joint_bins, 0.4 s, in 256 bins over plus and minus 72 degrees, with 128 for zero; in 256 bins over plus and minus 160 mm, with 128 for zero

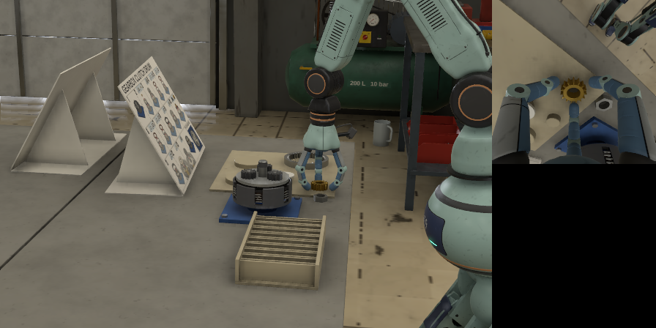R joints 26 21 132 11 20 -124, 300 -160 17, 0 0 -100, 4 100 0, 53, tips 0 -34 147, 30 17 146, -30 17 146. Torso joints 271. Base. Camera 548 1740 644, -3 -96 -29, -100 3 1

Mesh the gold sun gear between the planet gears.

128 128 128 128 128 128 50 128 139 127 119 123 128 137 123 128 128 128 128 128
